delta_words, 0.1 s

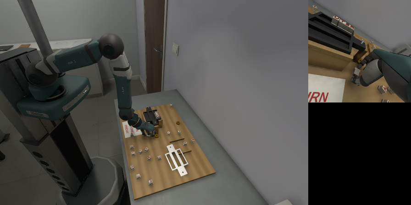R -31 742 626, 2 99 10, 99 -1 -11, 20, tips 15 23 125, 15 71 125, 7 44 74. Base. Camera 773, 0 61 79, 100 -1 0

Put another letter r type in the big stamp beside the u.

R right 0 tipaway 0 close 10t500510500i500491500m500500500 B500500500
